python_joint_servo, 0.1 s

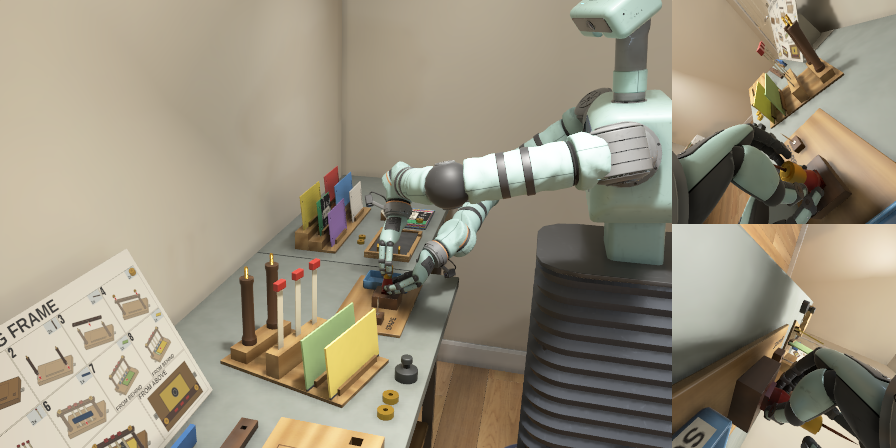R joints 55 18 -79 85 -7 -33 12, 489 130 50, 87 18 -46, -19 98 1, 19, tips 10 20 106, 16 51 105, 3 52 108. L joints 79 27 -80 76 125 -146 -143, 499 129 101, 0 0 -100, 7 -100 0, 35, tips 13 -15 105, 18 -63 106, 3 -63 105. Torso joints 270. Base. Camera 202 1492 695, 28 -90 -33, -96 -30 0
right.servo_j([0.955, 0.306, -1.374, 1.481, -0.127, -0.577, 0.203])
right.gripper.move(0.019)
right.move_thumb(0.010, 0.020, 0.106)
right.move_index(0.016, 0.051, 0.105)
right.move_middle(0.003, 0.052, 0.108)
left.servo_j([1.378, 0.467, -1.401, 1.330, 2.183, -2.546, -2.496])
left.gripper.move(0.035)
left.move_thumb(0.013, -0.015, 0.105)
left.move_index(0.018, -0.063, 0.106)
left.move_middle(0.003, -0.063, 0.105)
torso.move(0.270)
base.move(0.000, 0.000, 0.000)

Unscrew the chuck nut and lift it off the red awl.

right.servo_j([0.955, 0.305, -1.377, 1.472, -0.125, -0.573, 0.203])
right.gripper.move(0.004)
right.move_thumb(0.012, 0.044, 0.099)
right.move_index(0.017, 0.039, 0.101)
right.move_middle(0.004, 0.040, 0.102)
left.servo_j([1.269, 0.517, -1.290, 1.511, 1.936, -2.584, -2.753])
